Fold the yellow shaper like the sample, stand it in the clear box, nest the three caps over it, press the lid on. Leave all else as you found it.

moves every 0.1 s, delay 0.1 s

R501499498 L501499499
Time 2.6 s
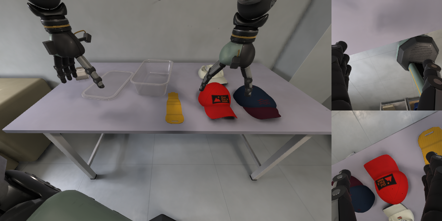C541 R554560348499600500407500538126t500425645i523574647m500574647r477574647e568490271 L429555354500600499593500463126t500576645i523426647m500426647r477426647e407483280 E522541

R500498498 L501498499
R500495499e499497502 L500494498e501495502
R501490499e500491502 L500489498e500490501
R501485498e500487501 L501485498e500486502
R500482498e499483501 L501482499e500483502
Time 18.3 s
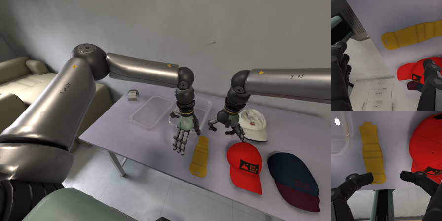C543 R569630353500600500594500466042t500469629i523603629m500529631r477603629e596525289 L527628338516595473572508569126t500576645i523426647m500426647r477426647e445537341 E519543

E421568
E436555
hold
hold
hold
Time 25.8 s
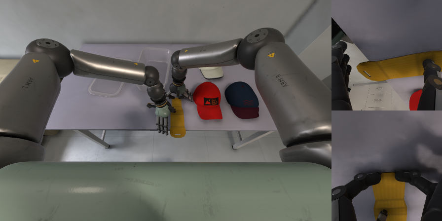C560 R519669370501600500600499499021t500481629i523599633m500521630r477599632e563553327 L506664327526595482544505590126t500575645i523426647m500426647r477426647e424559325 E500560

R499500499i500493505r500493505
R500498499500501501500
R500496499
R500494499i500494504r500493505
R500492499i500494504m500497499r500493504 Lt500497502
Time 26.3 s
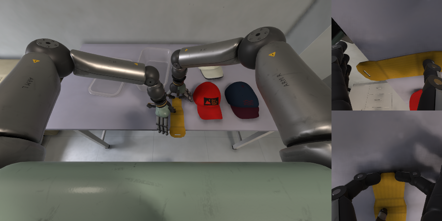C560 R519668370501600500600499498021t500481629i523593637m500521630r477593637e564552327 L506664327526595482544505590126t500575645i523426647m500426647r477426647e424559325 E500560

R501490498t500502499i500496502m500498499r500496502
R501487497i500499501r500499500
R500486496
R500486495i500501499r500502499
R500487494i500503498 Lt500498501
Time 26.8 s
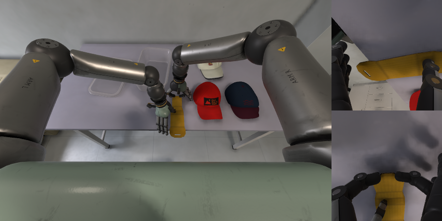C560 R519662369500600500600500498021t500481629i523589640m500521630r477588639e566549327 L506664327526595482544505590126t500575646i523426647m500426647r477426647e424559325 E500560

R500487494
R500488493i500501499r500501499 Lt500498500
R501489492i500501499
R501489490
R500489489i500499500
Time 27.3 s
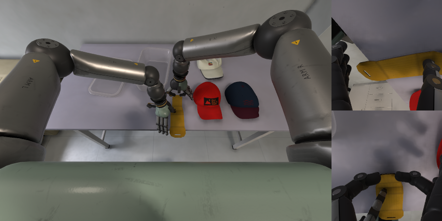C560 R519655365500600500600500498021t500481629i523591638m500521630r477590638e570543326 L506664327526595482544505590126t500576645i523426647m500426647r477426647e424559325 E500560

R500490488i500498501m500497499r500499501
R500492489m500498499 Lt500497501
R500496492t500501500i500501500m500499500r500499500
Rt500499500i500502499m500501500r500500499
Rr500501499
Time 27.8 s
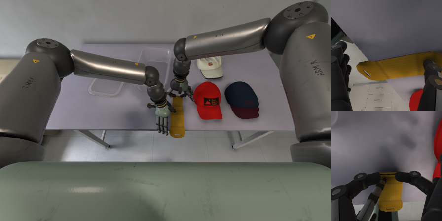C560 R519652361500600500600500498021t500481629i523590638m500521630r477589639e573541326 L506664327526595482544505590126t500576644i523426647m500426647r477426647e424559325 E500560

Rt500496500i500503498m500503500r500504498
Rt500492500i500507495m500506500r500506496
Rt500492500i500508494r500507495
Ri500507494m500503500r500508494
Lt500496502
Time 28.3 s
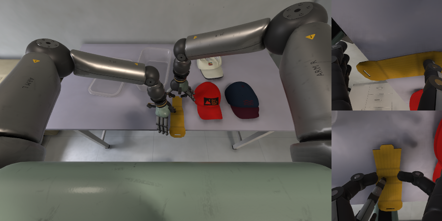C560 R519652361500600500600500498032t500476629i523597634m500525630r477595635e573541326 L506664327526595482544505590126t500576644i523426647m500426647r477426647e424559325 E500560

Ri500503497r500505497
R500498500r500503498
R501490503t500496500m500503500
R501484506
R500488504
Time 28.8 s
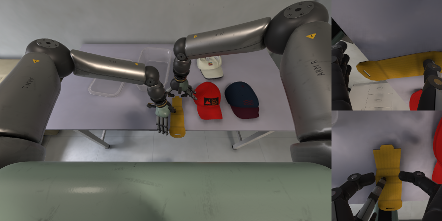C560 R519650361500600500600500498037t500472629i523602629m500527630r477603629e573540325 L506664327526595482544505590126t500576645i523426647m500426647r477426647e424559325 E500560

hold
R500499499
hold
R500500500500503500500
R501504501498516500500
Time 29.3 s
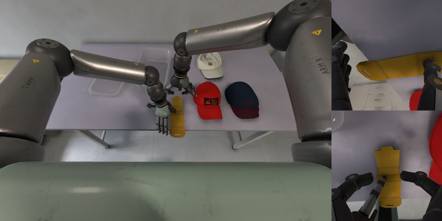C560 R519647363500600500600500498042t500469628i523602629m500529630r477602629e573538325 L506664327526595482544505590126t500576645i523426647m500426647r477426647e424559325 E500560

R502508503495529500500 Lt500496502
R502509504494535500500
R501509504494536499500
R501509504494536499500
R502509504494535500500
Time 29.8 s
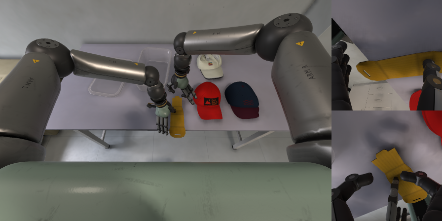C560 R520652365498600491583496444042t500469628i523602629m500529630r477602629e571546326 L506664327526595482544505590126t500576645i523426647m500426647r477426647e424559325 E500560

R502509503495535500500
R502509503495536499500
R502509503494536499500
R502510503494534500500
R502513502495527500500
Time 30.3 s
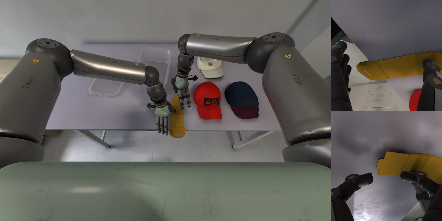C560 R521657367490598483529487405042t500469628i523602629m500529630r477602629e571556326 L506664327526595482544505590126t500576645i523426647m500426647r477426647e424559325 E500560

R501516499496518500500
R500517495496509500500
R500515491
R500509485499500500500 Lt500497501
R500502481t500503500m500499500
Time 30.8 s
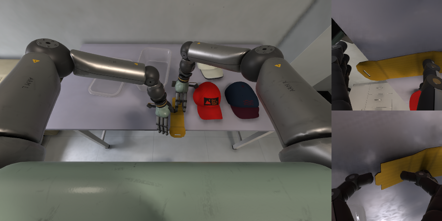C560 R521666364486597479506480402042t500469628i523602629m500529630r477602629e570564325 L506664327526595482544505590126t500575645i523426647m500426647r477426647e424559324 E500560

R500497485497499499500e500496500
R500494491494499499500t500505500i500498502m500495499r500499501e486493503
R499491497491499500500i500501500m500498500r500500499e475492503
R499489499490498500500t500504500m500495500e466492504
R499489500491498500500m500496501r500501499e465493502
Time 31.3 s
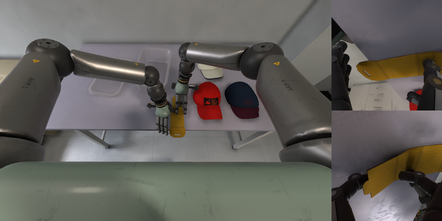C560 R521663359487594469507469405035t500473628i523603629m500526630r477601631e569562326 L506664327526595482544505590126t500576645i523426647m500426647r477426647e424559325 E500560

R499490500493499499500t500503500m500496500e468496500
R500491500494499499500m500495500e469499498
R499491500495500500500t500503500m500495500e472500498
R499493501t500503500m500495500e481501498
R500497499t500504500m500495500
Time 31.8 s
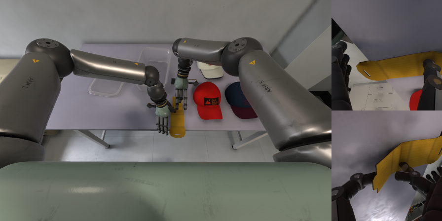C560 R520658360488590458508458409025t500476629i523601631m500520630r477601631e554559326 L506664327526595482544505590126t500576645i523426647m500426647r477426647e424559324 E500560

Rt500504500m500495500
Rt500499499m500495500 Lt500496501
Rm500495500
Rm500495500
Rt500498500m500495500
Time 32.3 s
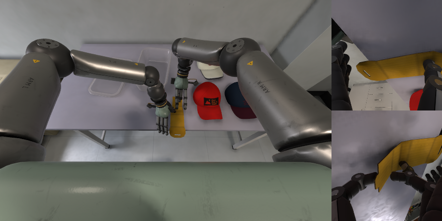C560 R520658360488590458508458410017t500477629i523601631m500512630r477601631e552559326 L506664327526595482544505590126t500576644i523426647m500426647r477426647e424559325 E500560

Rm500495500 Lt500496502
Rm500495500
Rm500495500
Rt500506499i500501499m500498498r500501499
Rt500509498i500499501m500494496r500499501
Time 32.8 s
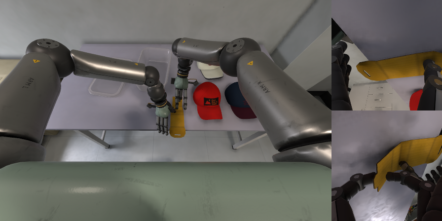C560 R520658360488590458508458409011t500476629i523601631m500505630r477601631e552559326 L506664327526595482544505590126t500576645i523426647m500426647r477426647e424559325 E500560

Rt500512496i500495504m500491494r500496504
Ri500493506m500491495r500493505
Rt500508497i500493506m500492496r500492506
Ri500494505m500491495r500493505
Rt500507497i500495504m500490495r500493504 Lt500495502
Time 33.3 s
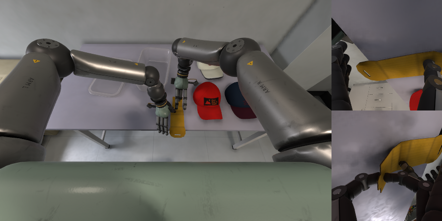C560 R520658360488590457508458410001t500484628i523594636m500502628r477593637e552559326 L506664327526595482544505590126t500576645i523426647m500426647r477426647e424559325 E500560

Rt500508497r500493504
Ri500497502r500493504
Rr500493504
hold
Rm500489493r500495502
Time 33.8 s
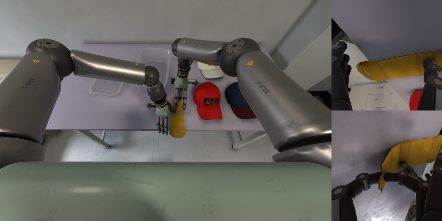C560 R520658360488590457508458410000t500485629i523587641m500503629r477582643e552559326 L506664327526595482544505590126t500576645i523426647m500426647r477426647e424559325 E500560

hold
R501500498
Rr500499501
Lt500495503
hold
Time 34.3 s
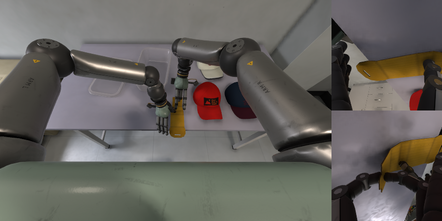C560 R520658360488590457508458410000t500485629i523587641m500503629r477579645e552559326 L506664327526595482544505590126t500576645i523426647m500426647r477426647e424559325 E500560

hold
R503500494503500500500 Lt500495502
R503497492507500500500
R503492491512501500500 L499502498498500502500
R502489489517502501500
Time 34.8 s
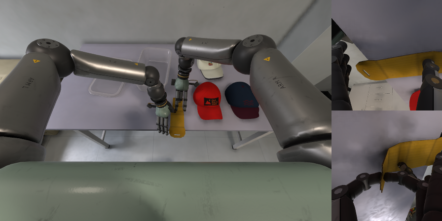C560 R521658358489592464508464407000t500485628i523587642m500502629r477578645e561557326 L507664327526595482544505590126t500575646i523426647m500426647r477426647e424559324 E500560

R501489486520503501500 Lt500495501
R500490484521503501500 Lt500495501
R499491483521503501500t500507497m500487492 L498502498
R499493482520503502500
R499496483518502502500
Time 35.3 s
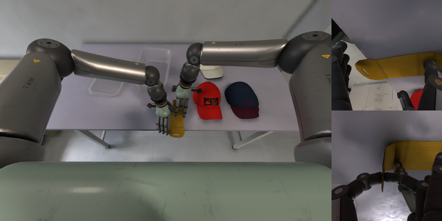C560 R520653351487599501503501400000t500486629i523587642m500502630r477578645e589553322 L506664327526595482544505590126t500576644i523426647m500426647r477426647e424559325 E500560

R500498487514502501500
R500499491509501500500
R500499494505501500500t500505497m500491493
Rt500502499i500501500m500497498 Lt500494503
R501499499501500500500t500499500m500501500
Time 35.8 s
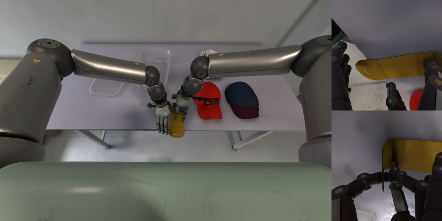C560 R520652346486597520500520402000t500486629i523587642m500501630r477578645e597554319 L506664328526595482544505590126t500576644i523426647m500426647r477426647e424559325 E500560

hold
Rt500499500m500501500
Rt500499500m500501500
Rt500497500m500503500
Rt500493500i500505497m500508500r500508496
Ri500510493m500511500r500514492
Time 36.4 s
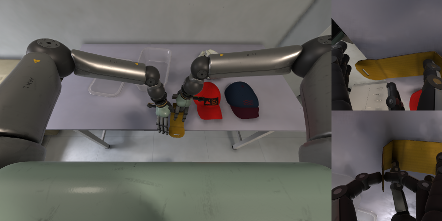C560 R520652347486597521500521402002t500483629i523587641m500503630r477578645e597554319 L506664328526595482544505590126t500576645i523426647m500426647r477426647e424559325 E500560

Rt500495500i500510493r500517489 Lt500494502
Ri500509492r500515489
Rt500499499i500505496r500512491
Rt500497499i500505495m500503500
R500495503t500493499m500506500r500504497
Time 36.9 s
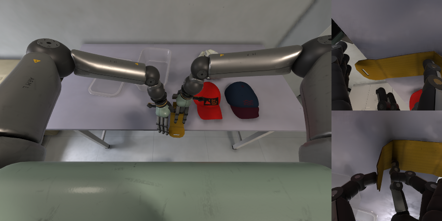C560 R520652347486597521500521402019t500477629i523600632m500514630r477600631e597554319 L506664328526595482544505590126t500576645i523426647m500426647r477426647e424559325 E500560

R500490508499500500500t500495500m500504500r500501499
R500489511495499500500t500493500m500505500
R500490511490498499500t500494501i500502498m500507500
R500490512486498499500t500493502m500510500r500502498
R500491512484498499500t500495503i500502498r500503497
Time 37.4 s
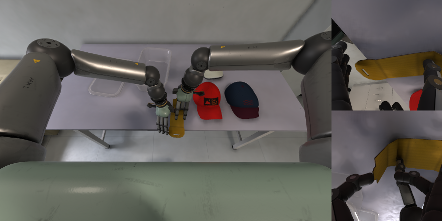C560 R520648351486598513502513401033t500469628i523598633m500521630r477600631e595551320 L506664328526595482544505590126t500576645i523426647m500426647r477426647e424559325 E500560

R500491512483498499500t500498501
R499491511485498500500t500500499
R499494506491499500500t500502498m500501500
Rt500503499
Rt500503500
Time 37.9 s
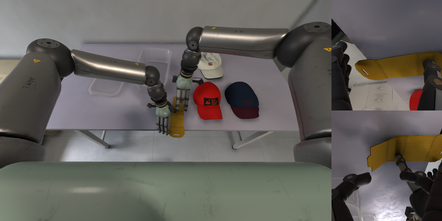C560 R520644356486598486505487401045t500466629i523596635m500528630r477600631e585549323 L506664327526595482544505590126t500575645i523426647m500426647r477426647e424559325 E500560

Rt500503500 Lt500495502
hold
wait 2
R499499500
hold
hold
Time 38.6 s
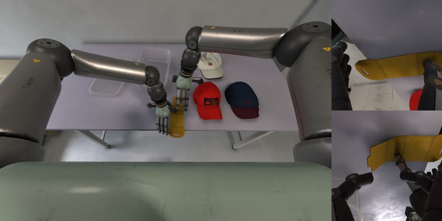C560 R520644356486598486505486401042t500469629i523596635m500529630r477600631e585549323 L506664328526595482544505590126t500576645i523426647m500426647r477426647e424559325 E500560

hold
Rt500499502i500503498m500502502r500502498
Rt500490510i500497502m500512510r500495504
Rt500473517i500488507m500528516r500485510
Rt500465515i500481511m500534514r500479513
Rt500468508i500482509m500528507
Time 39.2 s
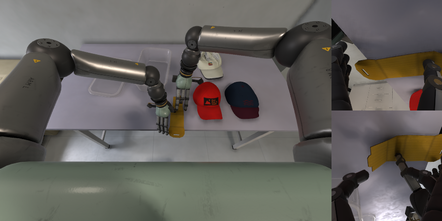C560 R520644356486598486505486401077t500454642i523589639m500548644r477589640e585549323 L506664328526595482544505590126t500576645i523426647m500426647r477426647e424559325 E500560

Rt500479501r500493503
Rt500488498m500510499r500500499 Lt500495503
Rr500503497
Rr500505497
R500500499499500499500t500502499i500496500m500496499r500498497 L498497498t500495502
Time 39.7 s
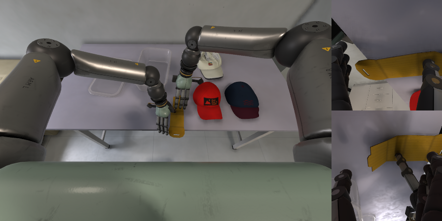C560 R520644356486598486505486401126t500426646i523575646m500574647r477572649e585549324 L506664327526595482544505590126t500576646i523426647m500426647r477426647e424559325 E500560

R500500500496501498500t500506499i500493500m500492500r500495497e487496504 L498489498
R500499500495503497500t500509500i500490500m500489500r500491498e482491504 L494486493498503499500
R500499500495503497500t500510500i500490500m500490500r500493498 L487489484497508495500t500502499
R500499499495503496500t500509500i500495500m500496500r500492499e480495504 L483495476496509492500t500504498
R500499499494503496500i500496500m500496500r500497500 L485501472497506491500
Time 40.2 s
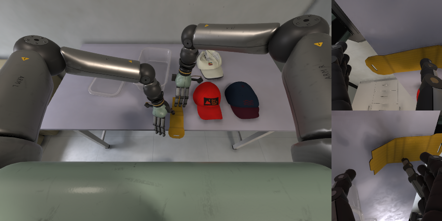C560 R521644357490597479501479402108t500436645i523562647m500561647r477562647e579546325 L502659323528593476551506586126t500572647i523426647m500426647r477426647e420556324 E500560

R500499500494502496500t500500499i500496500r500497500e476497504 L490506477498502493500
R501500500495502496500t500499500 L496510488
R502500500495503497500t500501500e479498502 L500511496
R502500500494503497500t500505501i500497500m500496500r500497500 L501511498
R501499500496502497500t500501500i500499500m500499500r500499500 L501508499
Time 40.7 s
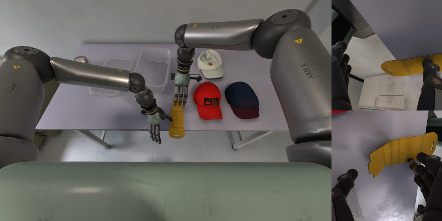C560 R521644357495595468494468405103t500438645i523558647m500559647r477558647e569544326 L499664315535590473554504584126t500575645i523426647m500426647r477426647e410561320 E500560

Rt500502500i500499500m500499500 L499505499
Rt500500499i500501500m500501500r500501500
L500503500498500502500
hold
hold
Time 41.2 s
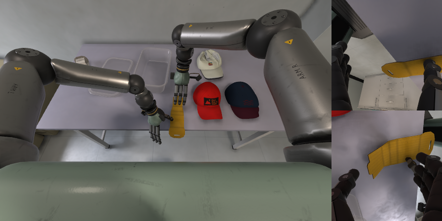C560 R521644357497594466492466406099t500440645i523558647m500557647r477558647e564544327 L500665315536590474554502584126t500577645i523426647m500426647r477426647e410562320 E500560

hold
Lt500498500
R501499499 Lt500498501
hold
R501499499 Lt500497501
R501499499
hold
R501502498 L499503499
R500515493499499500500
R499528487497499500500
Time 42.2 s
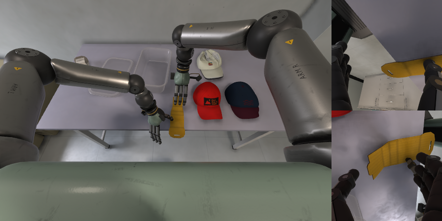C560 R521645357497594466492466406099t500440645i523558647m500557647r477558647e564544327 L500665315536590474554502584126t500576644i523426647m500426647r477426647e410562320 E500560

R498529483497499500500 Lt500496502
R498525481
R499517477
R500509474e515502500 Lt500496502
R499503475501499501500e516500500
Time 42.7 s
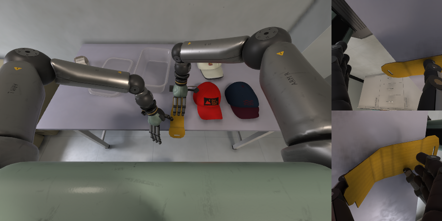C560 R520658346498593463493463407099t500440645i523558647m500557647r477558647e566553327 L500664315536590474554502584126t500576644i523426647m500426647r477426647e410562320 E500560

R499500477502499500500e515500497
R499495483503500500500
R500491488505500500500t500500501
R500491488509500499500 Lt500496502
R500493485513500499500
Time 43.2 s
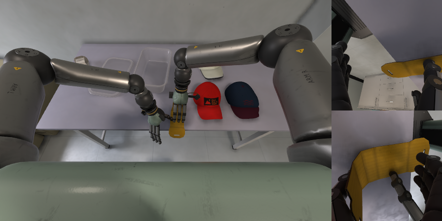C560 R520656337498595470494470405100t500439645i523558647m500557647r477558647e576551326 L500664315536590474554502584126t500576645i523426647m500426647r477426647e410562320 E500560

R500495483516500499500
R499498481518500499500t500502500 Lt500495502
R499501481517500499500t500503500
R499503482516500500500
R499505482514500500500t500503500
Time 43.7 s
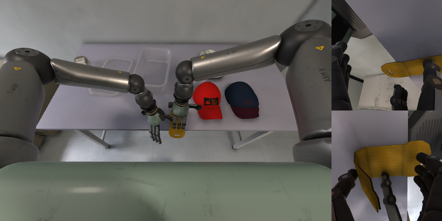C560 R519656328500600503494503400100t500439645i523558647m500557647r477558647e583548324 L500664315536590474554502584126t500576645i523426647m500426647r477426647e410562320 E500560

R499506481512500499500t500503500
R499504481515500499500
R499503481519500498500e468503506
R499503480520500498500e449503507 Lt500496501
R498505479520500499500e426499505
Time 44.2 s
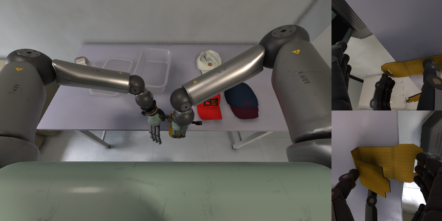C560 R519660319502595530494530405099t500441645i523558647m500557647r477558647e575552326 L499666315536590474554502584126t500575645i523426647m500426647r477426647e410564320 E500560

R499507483519500499500e412502497 Le505501502
R499506490518500499500e410504487
R499507497512501499500m500501500e438507487
R501506502t500500501e472501493 Lt500495502
R503499505498501500500
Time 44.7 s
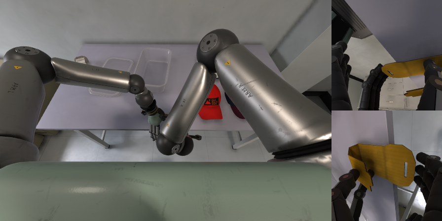C560 R518661314503583556495556418099t500441645i523558647m500558647r477558647e535552323 L500664316536590474554502584126t500576644i523426647m500426647r477426647e411561321 E500560

R503491505491500500500 L500503499
R502487506487500501500
R501486508486500501500t500500499e563478508 Lt500494503
R501486511485500501500m500499500e565483504
R501487514484500502500r500499500e561485499
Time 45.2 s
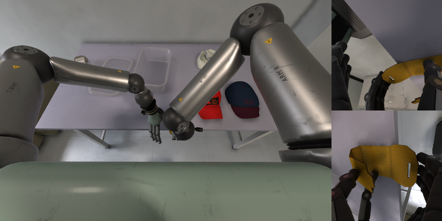C560 R519656318503591540494540409100t500441645i523558647m500559647r477559647e552542326 L500664316536590474554502584126t500576645i523426647m500426647r477426647e410561320 E500560

R501489517484500502500
R501491519485500501500
R501493520486500501500
R501496522488500501500
R502498522491500501500
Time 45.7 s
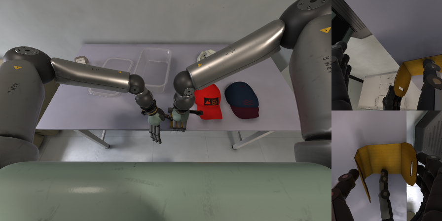C560 R519652327501599513493513401100t500441645i523558647m500558647r477558647e576536325 L500665316536590475554502584126t500576645i523426647m500426647r477426647e410561320 E500560

R502500520494500501500
R501501518498500501500 Lt500495502
R501502516502500500500r500499499
R501503512504500499500
R501503510505500500500
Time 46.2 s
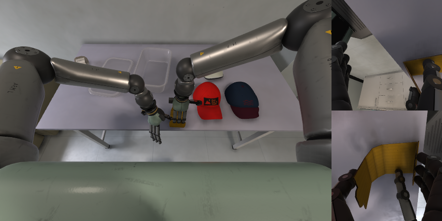C560 R520653338501600509493509401100t500441645i523558647m500558647r477558646e579537324 L500665315536590475554502584126t500576645i523426647m500426647r477426647e410561320 E500560

R501502505503500500500r500499500
R501499500t500501501i500499500m500499500r500496501e497497500
R500490493497500500500r500497501
R499480488494500501500t500506501i500497500m500497500r500495501 Lt500495501
R500473493490500501500 L499503500
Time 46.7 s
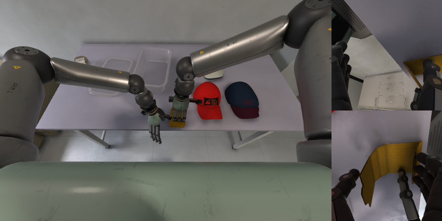C560 R520651338500600508494508401098t500441645i523557647m500558647r477556646e579536324 L500664315536590475554502584126t500576645i523426647m500426647r477426647e410561320 E500560

R501468504487500500500t500506500i500497500m500497500r500496500 L499503501497500502500
R501469517487500500500t500505500i500497500m500497500r500497500 L499502504496501503500
R501473528489500501500t500506500i500497500m500497500r500496500 L499502507496501503500
R501482535493500501500t500497499r500498500 L499502510496500503500
R501491538t500500499i500495500m500495500r500495500e480497503 L499502510496500503500t500498501
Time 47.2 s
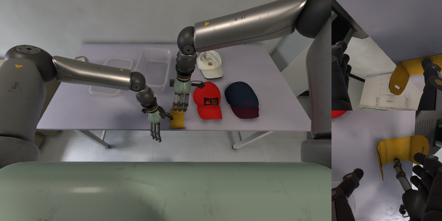C560 R520635348498599487494487401086t500449645i523553647m500553647r477550647e578528322 L500664319535589472555504583126t500574645i523426647m500426647r477426647e412560321 E500560

R501497538t500503500i500492500m500492500r500495500 L499502508496501504500t500498502
R501499535t500508500i500495500m500495500r500495500 L499502508496501504500
R502501529t500503500i500495500m500495500r500495500 L499502507496500503500t500499501
R501502521t500502500i500495500m500495500 L499503505496500503500
R501501512t500501500 L499503503
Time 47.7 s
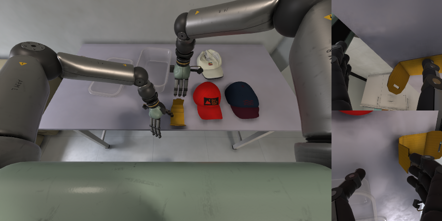C560 R521634364499599486494486401076t500452645i523546647m500546646r477544647e569529324 L500663323533589469557508582126t500575645i523426647m500426647r477426647e415559322 E500560

Rt500502500
Rt500504500 Lt500498501
Rt500505500i500497500m500497500r500497500
R500500499t500499500i500499500m500499500r500499500
R499507499500499500500t500500499
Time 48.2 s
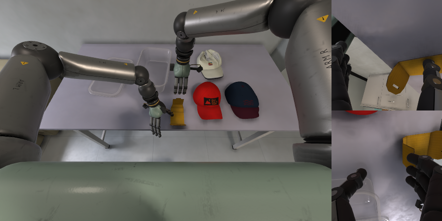C560 R521634366499599487494487401069t500455645i523541647m500542647r477542647e567530324 L500663323532589468557508582126t500576645i523426647m500426647r477426647e416559323 E500560

R498515498t500501500i500501500m500501500r500501500
R497518497500498500500
R497517496499497500500
R498511490498498500500
R499506481495500500500 Lt500498500
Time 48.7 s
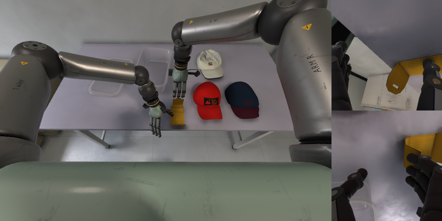C560 R519642365499599485497485401068t500456645i523542647m500542646r477542647e565534325 L500663323532589468557508582126t500576645i523426647m500426647r477426647e416559323 E500560

R500504475492500500500
R500507472490500500500
R500510473490500500500
R500513474489500501500
R499515476489500501500
